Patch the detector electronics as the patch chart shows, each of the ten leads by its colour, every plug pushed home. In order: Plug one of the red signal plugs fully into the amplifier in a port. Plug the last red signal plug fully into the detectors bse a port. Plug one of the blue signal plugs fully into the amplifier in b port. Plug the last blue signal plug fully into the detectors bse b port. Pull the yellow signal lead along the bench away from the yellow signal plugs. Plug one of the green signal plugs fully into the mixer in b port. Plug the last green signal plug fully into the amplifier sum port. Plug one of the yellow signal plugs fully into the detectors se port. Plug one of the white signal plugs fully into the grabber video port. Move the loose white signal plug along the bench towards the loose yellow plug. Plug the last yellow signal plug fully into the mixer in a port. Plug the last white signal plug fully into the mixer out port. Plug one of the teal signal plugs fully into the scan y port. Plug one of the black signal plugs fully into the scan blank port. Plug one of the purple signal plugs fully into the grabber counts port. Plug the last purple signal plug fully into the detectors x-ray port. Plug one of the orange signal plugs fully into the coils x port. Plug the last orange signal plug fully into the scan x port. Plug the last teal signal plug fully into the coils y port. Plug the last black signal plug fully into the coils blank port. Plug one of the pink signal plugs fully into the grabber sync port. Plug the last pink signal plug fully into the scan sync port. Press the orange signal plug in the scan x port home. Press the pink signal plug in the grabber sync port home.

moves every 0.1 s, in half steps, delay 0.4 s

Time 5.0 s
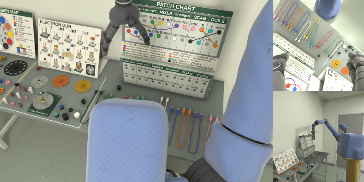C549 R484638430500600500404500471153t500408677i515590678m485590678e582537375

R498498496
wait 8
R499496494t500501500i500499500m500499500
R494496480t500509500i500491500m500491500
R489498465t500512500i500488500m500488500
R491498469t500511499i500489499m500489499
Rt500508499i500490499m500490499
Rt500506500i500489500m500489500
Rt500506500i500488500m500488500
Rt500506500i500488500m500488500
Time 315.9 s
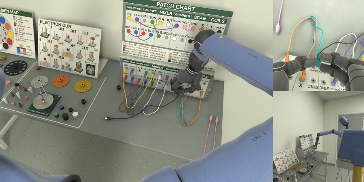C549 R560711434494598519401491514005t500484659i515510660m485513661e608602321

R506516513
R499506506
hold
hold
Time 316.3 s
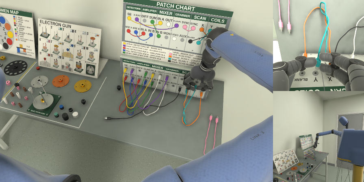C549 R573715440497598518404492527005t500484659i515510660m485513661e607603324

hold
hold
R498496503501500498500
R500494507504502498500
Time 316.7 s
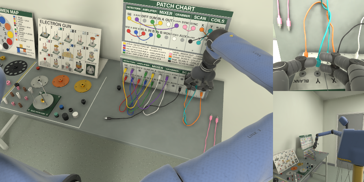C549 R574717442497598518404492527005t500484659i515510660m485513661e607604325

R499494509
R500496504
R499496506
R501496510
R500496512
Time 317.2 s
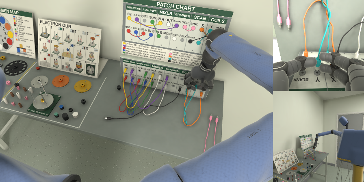C549 R574717443498598520404492528005t500484659i515510660m485513661e606604325

R502494513
R502492513
R503492511
R501494510
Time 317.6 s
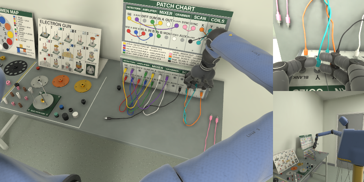C549 R575717445498598520404492528005t500484659i515510660m485513661e606605327

R501494510
R501494510
hold
hold
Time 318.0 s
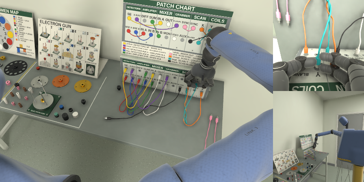C549 R575717447498598520404492528005t500484659i515511660m485513661e605605328

R500494504i500497499
R499494502t500502499i500499499m500498499
R496494495499502502500t500499500i500501500m500501500
R494494487500502504500t500498500i500502500m500502500
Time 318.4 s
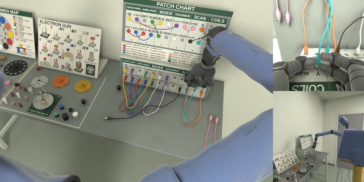C549 R575717447498598520404492528005t500484659i515511660m485513661e605605329

R488494478t500496500i500504500m500504500
R485494472501500503500t500496500i500505500m500505500
R480494478t500498499
R482498491499500502500i500503500m500502499
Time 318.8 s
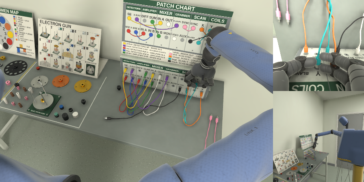C549 R575717447497598520404492528006t500484659i515511660m485513661e606605327

R490500505m500500499
R499498513t500501500
R502496515
R502496513
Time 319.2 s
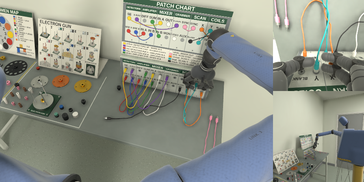C549 R573716443496598520405490528014t500480659i515516660m485518661e607605324

R500494514
R500496512e495496508
R500496512
Rt500500501
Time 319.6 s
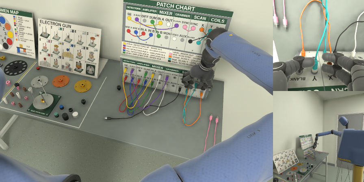C549 R572716444495598519405490528015t500481658i515517660m485518660e606606326

hold
Rt500501502
R496496510
R498496496
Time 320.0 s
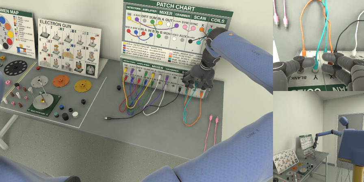C549 R573716445495598519405490529015t500481658i515517660m485518660e606605327

R497490482
R499472476
R493454477500496500500
R462460478501484498500t500499499
R425482477501468498500e497490505
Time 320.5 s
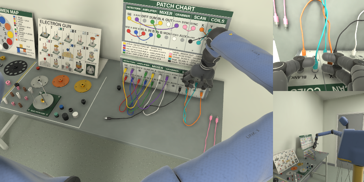C549 R573716444495598520405490529015t500481659i515517660m485518660e606605326

R399494477501458498500e492494516
R388498475501454498500e489492521
R387498474501454498500
R387496474501452498500
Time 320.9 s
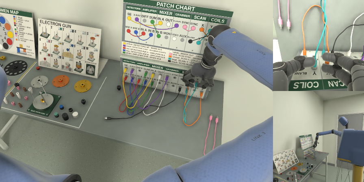C549 R568710440494598520403490521014t500481659i515517660m485518660e608602322

R385496473501448498500
R388496472501448498500e476490539
R385496473501446498500e474486542
R385496473502446497500e471490546
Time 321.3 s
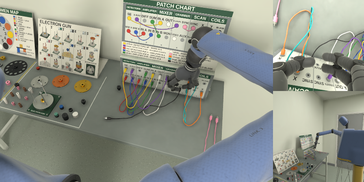C549 R545710435490598519401492488015t500481659i515517660m485518660e605600327

R387496474501446498500e470492548
R387498474501446498500e466492552
R387496474501446498500e457490558
R387496474501446498500e453492560
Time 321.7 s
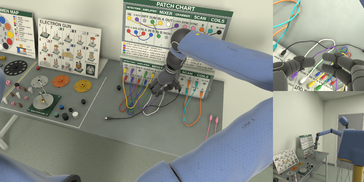C549 R522709429486598515413495451015t500481659i515517660m485518660e599597336

R385496473501448498500e450490561
R387496474502450497500e444490564
R387496474502452497500e438490565
R387496474501454498500e437494564
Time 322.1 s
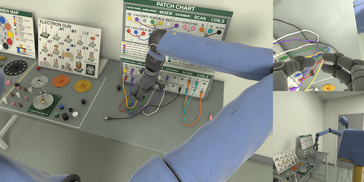C549 R498709424483598510438497422015t500481659i515517660m485518660e590593349

R403498478501456498500e443494554
R424498481501462498500e453492541
R455498489500476500500
hold
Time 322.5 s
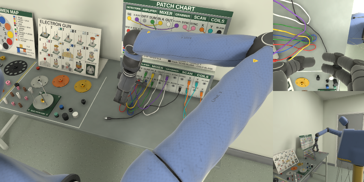C549 R477709419483598506466500406015t500481659i515517660m485518660e580591360

hold
hold
R496524500
R492552497
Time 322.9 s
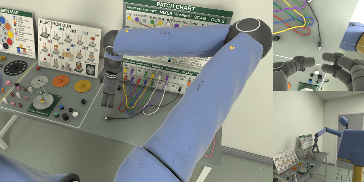C549 R461709415483599502492500400015t500481659i515517660m485518660e569589369

R490582496
R490596496e495566520
R492604495e496570518
R493600496e495568516
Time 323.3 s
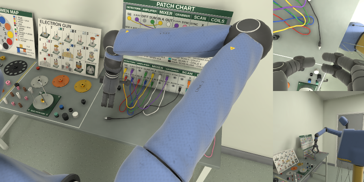C549 R461711415483598502492500400015t500481659i515517660m485518660e569590370

R497584498e495560511
R497560498
R497544498
R498530499
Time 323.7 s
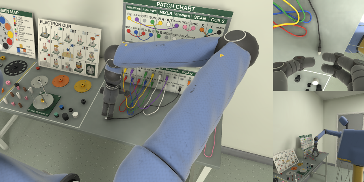C549 R460733415483598501492500400015t500481659i515517660m485518660e566607375

R498518496
hold
R498498499
hold
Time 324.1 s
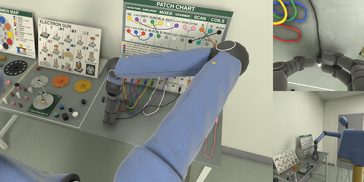C549 R460746415483598501492500400015t500481659i515517660m485518660e565614377

hold
Rt500505500i500496501m500495500
hold
Rt500505500i500495500m500495500
Rt500504500i500495500m500495500
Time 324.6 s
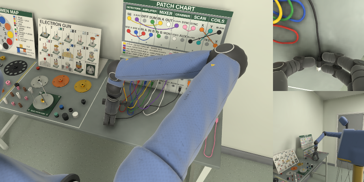C549 R460747415483598502492500400015t500481659i515517660m485518660e565615377

Rt500499500i500495500m500500499
Ri500494499m500500499
Rt500502498i500498498m500497498
Rt500505498i500498498m500495499
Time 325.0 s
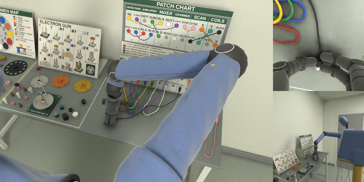C549 R460747415483598502492500400006t500485659i515513661m485514661e565615377

Rt500505498
Rm500495498
Rt500505497i500497498
Rm500494497
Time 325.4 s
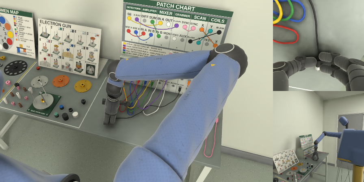C549 R460747415483598502492500400006t500484659i515511660m485513660e565615377

Rt500506497
hold
hold
hold
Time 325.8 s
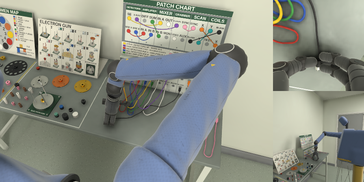C549 R460747415483598502492500400005t500485659i515511660m485514661e565615377

R497500498
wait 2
R502494497
R508486495500502500500
R517474492500504500500
R526462488500508500500
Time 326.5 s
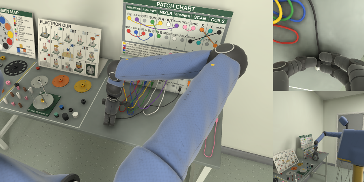C549 R460747415483598502492500400005t500485659i515511660m485514661e565615377

R544448483500518500500e547466459
R557438477499530502500
R573436470499538502500
R584444463497540501500
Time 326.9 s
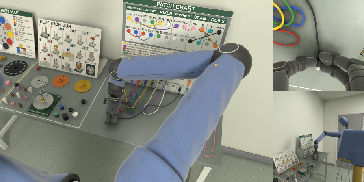C549 R463744414483598502490500401005t500485659i515511660m485514661e567613375

R594450462497542501500e584478404
R597460461496544502500e581482397
R600466464497546501500e578488393
R602468472497546501500e567494396
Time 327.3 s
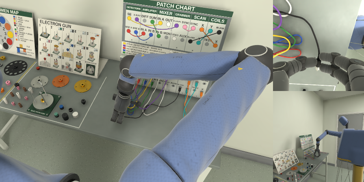C549 R479730408482598506464500407005t500485659i515511660m485514661e584605358

R601464492497548501500e559492402
R601462511497550501500e547492414
R597462534497550501500e529490438
R590464552497548501500e519492458
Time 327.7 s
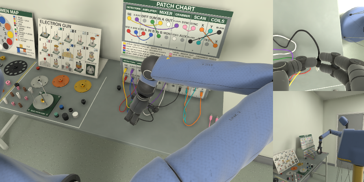C549 R498724401483598510439498420005t500485659i515510660m485514661e597602342

R587464561497548501500e514494471
R587466564499550502500e510496476
R588470559500548500500e506496483
R592476553500546500500e505496484
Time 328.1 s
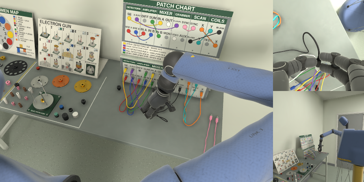C549 R519717405486598514415495447005t500485659i515510660m485514661e606600324

R598484547498544499500
R601492542500544500500
R605498539500542500500
R605502535500540500500
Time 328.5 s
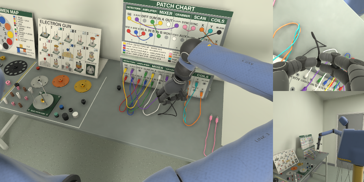C549 R539711419490598517402493480005t500485659i515510660m485514661e608599319

R604506537498536499500e502510501
R597510537501528498500e499506506
R580514538501516498500
R557522533
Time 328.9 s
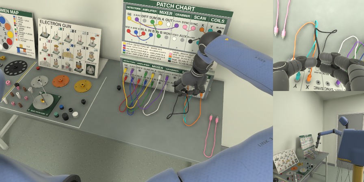C549 R564710429494598518401492514005t500485659i515510660m485514661e610601316

R532524527
R512524519
R501512510
hold
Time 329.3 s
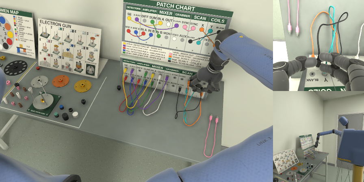C549 R580713436496598518404491527005t500485659i515510660m485514661e610601317

R497496498
R497498498501500498500
R497498498
hold
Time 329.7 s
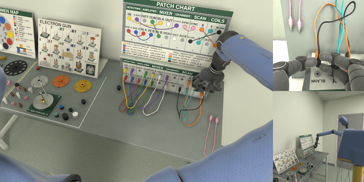C549 R584717439497598518404492527005t500485659i515510660m485514661e609604320

hold
hold
R497494498
hold
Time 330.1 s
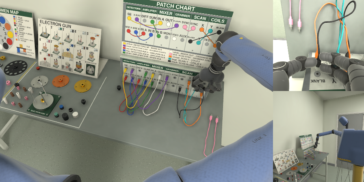C549 R584717439497598519404492527005t500485659i515510660m485514661e609604320

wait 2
R500494504501496498500
R502494508503494499500
R500494507503494499500
R500496504
R500496507
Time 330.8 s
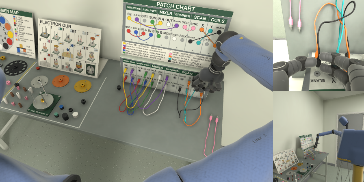C549 R583717439497598519404492527005t500485659i515510660m485514661e609604320

R501496510
R500496512
R500494514
R500492514
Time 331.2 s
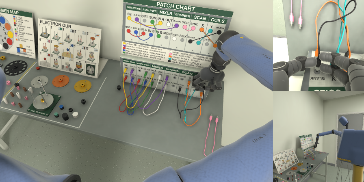C549 R584717441497598520403492524005t500485659i515510660m485514661e609604320

R502492513
R501494510
R501494510
hold
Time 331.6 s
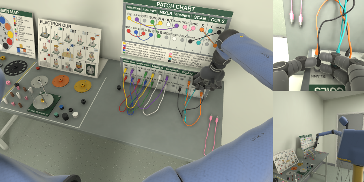C549 R585717443497598520403492524005t500485659i515511660m485514661e608604322

R499496509
hold
hold
R498494503t500505498m500496498
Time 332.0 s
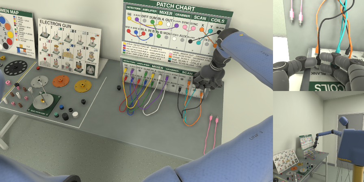C549 R585716444497598520403492523005t500485659i515512660m485514661e607604324

R496494500500502500500t500502499i500499499m500498499
R494496494499504502500t500499500i500501500m500501500
R492496486500506504500t500498500i500502500m500503500
R489496476500508504500t500496500i500504500m500504500e508502484
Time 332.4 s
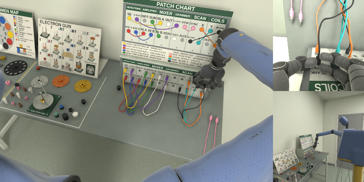C549 R585716444497598520403492523005t500485659i515511660m485513661e607604324

R486496473t500496500i500505500m500505500
R481496481499502502500t500498499m500503499
R483498494
R491498506m500500499
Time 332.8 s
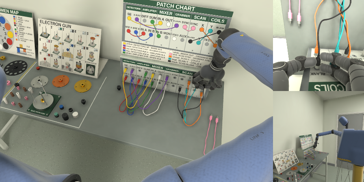C549 R585716443496598520404491526008t500483660i515513660m485515661e608604322

R499498513
R500496512
R499494509
R500492512t500501500
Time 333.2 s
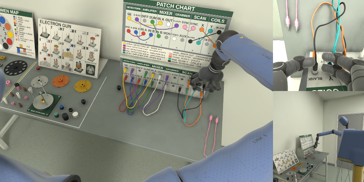C549 R582716441495598519405490528015t500481659i515517660m485518660e609604321

R500494512
hold
hold
R499492494
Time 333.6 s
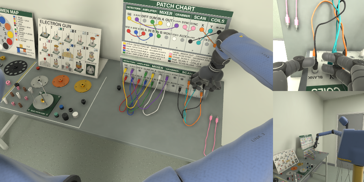C549 R582716442495598519405490529015t500480659i515517660m485518660e608604322

R498486480
R500470474
R501454475
R515460460499504497500e511484467
R532480437497508493500
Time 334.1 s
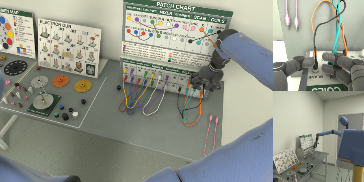C549 R583716442495598519405490529015t500480659i515517660m485518660e608604322

R544494419496510491500
R547496414496510491500
R541496422496510491500
R531496439496510491500
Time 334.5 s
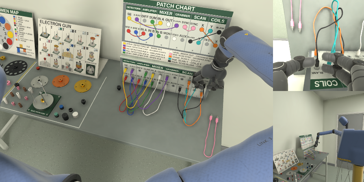C549 R584710436496598520405490529014t500481659i515517660m485518660e611601315

R514496466
R502496489497502498500
hold
hold
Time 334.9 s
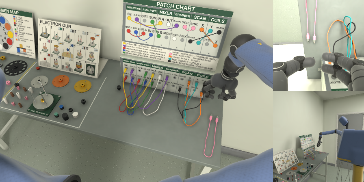C549 R595709418504598518407498537014t500481659i515517660m485518660e616602299

hold
hold
R495522497499498497500e497504512
R490552496499498494500e496514521
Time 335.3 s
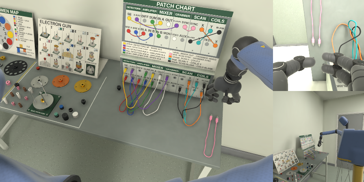C549 R596709415507598516408500539014t500481659i515517660m485518660e616602298

R486582496497498493500e496528528
R486596496498496492500e496536528
R490602494500496493500e497540524
R493600493499498494500e496540526
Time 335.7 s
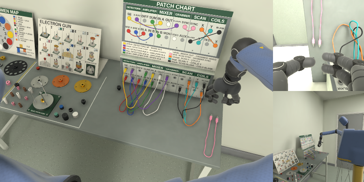C549 R596712415507599515408501538014t500481659i515517660m485518660e616602299

R495580497
R496560500
R497542498
R497528498
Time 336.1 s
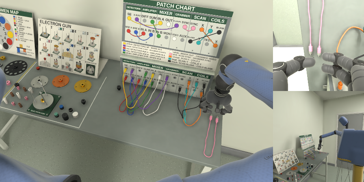C549 R594736414512598513407507536014t500481659i515517660m485518660e615610307

R497514498
R496504500
R496502500
Rt500499501
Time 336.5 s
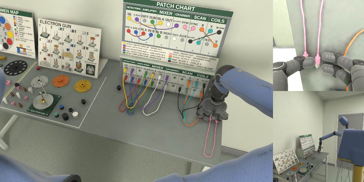C549 R594746414513598513407507536014t500481659i515517660m485518660e614614309

hold
hold
Rt500504501i500495500m500495500
hold
